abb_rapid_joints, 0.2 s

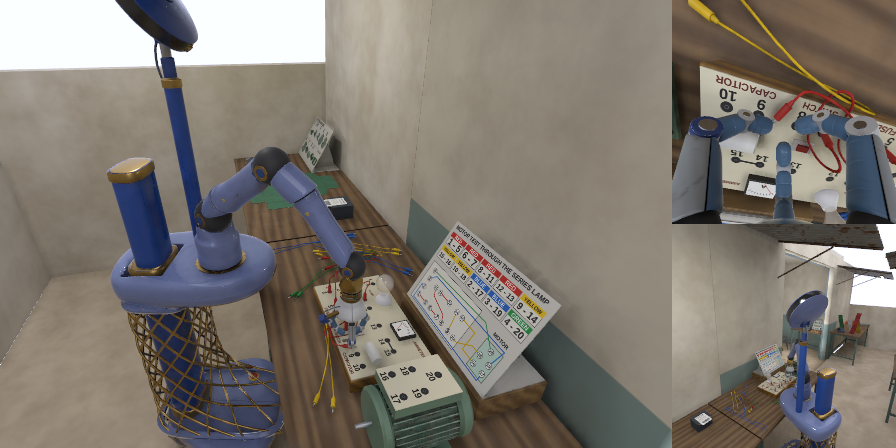R joints 33 45 7 99 -9 37 -117, 488 -222 90, -1 0 -100, -12 99 0, 28, tips 0 -22 133, 19 11 133, -19 11 133. Torso joints 585. Base. Camera 472 -1036 909, -3 88 -48, 100 3 1
MoveAbsJ [32.8,44.8,7.3,98.9,-8.6,37.2,-117.3], vmax, fine, tool0;
g_MoveTo 27.9;
Set_thumb [0.0,-22.4,133.0];
Set_index [19.0,10.8,132.8];
Set_middle [-19.0,10.5,132.9];
Set_torso [584.8];
Set_base [0.0,0.0,0.0];

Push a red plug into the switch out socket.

MoveAbsJ [33.0,46.5,7.2,100.2,-9.4,34.2,-117.8], vmax, fine, tool0;
g_MoveTo 27.6;
Set_thumb [0.0,-22.3,133.0];
Set_index [19.2,10.6,132.8];
Set_middle [-19.4,10.0,133.1];
Set_base [-0.1,0.0,0.0];
